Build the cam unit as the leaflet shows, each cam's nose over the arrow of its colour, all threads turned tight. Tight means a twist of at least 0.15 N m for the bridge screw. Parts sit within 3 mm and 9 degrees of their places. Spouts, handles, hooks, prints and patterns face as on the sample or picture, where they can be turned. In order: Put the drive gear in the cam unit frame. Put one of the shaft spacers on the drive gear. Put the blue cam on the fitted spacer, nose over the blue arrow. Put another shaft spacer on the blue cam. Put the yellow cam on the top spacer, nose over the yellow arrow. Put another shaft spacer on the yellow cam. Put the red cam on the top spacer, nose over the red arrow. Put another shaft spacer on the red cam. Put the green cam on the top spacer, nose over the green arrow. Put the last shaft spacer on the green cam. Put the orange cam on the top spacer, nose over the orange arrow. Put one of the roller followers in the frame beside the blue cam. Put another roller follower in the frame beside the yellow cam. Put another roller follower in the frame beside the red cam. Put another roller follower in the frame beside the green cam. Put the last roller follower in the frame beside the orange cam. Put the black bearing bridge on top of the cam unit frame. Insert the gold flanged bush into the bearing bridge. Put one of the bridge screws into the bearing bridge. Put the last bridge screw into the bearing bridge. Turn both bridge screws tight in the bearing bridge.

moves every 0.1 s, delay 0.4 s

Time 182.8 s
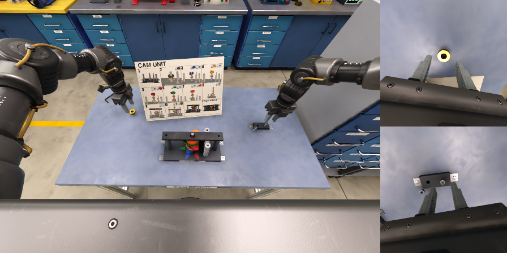C557 R601655353500600500600500509032e624550308 L418657375501600500517500599051e405557322 E500557

L500514500e504516499
hold
L500502500
hold
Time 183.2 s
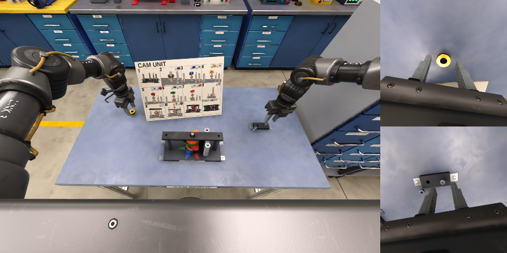C557 R601655353500600500600500509032e624550308 L418664375500600500517500598051e407562323 E500557

L500500500500500500468
hold
hold
hold
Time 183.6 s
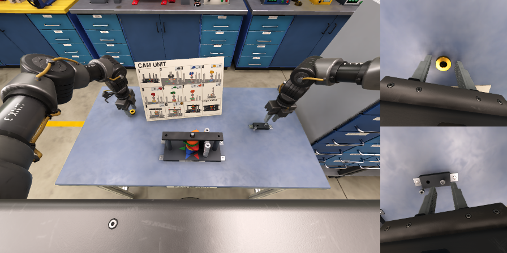C557 R601655353500600500600500509032e624550308 L418667375500600500517500598051e408566322 E500557

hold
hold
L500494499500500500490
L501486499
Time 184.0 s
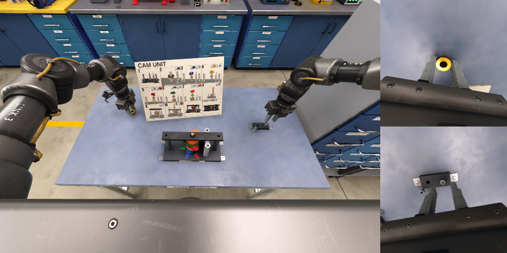C557 R601655353500600500600500509032e624550308 L418667375500600500517500598031e409566322 E500557

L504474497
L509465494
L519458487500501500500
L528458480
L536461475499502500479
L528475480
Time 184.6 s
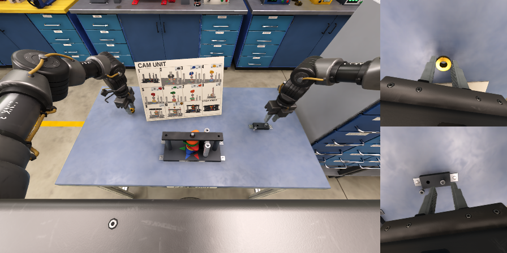C557 R601655353500600500600500509032e624550308 L418662375500600500517500598032e406562322 E500557

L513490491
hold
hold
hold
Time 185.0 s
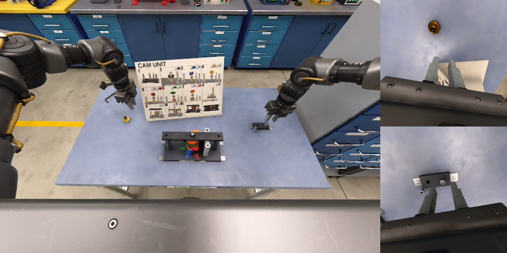C557 R601655353500600500600500509032e624550308 L429645368500600501519499598021e400550321 E500557

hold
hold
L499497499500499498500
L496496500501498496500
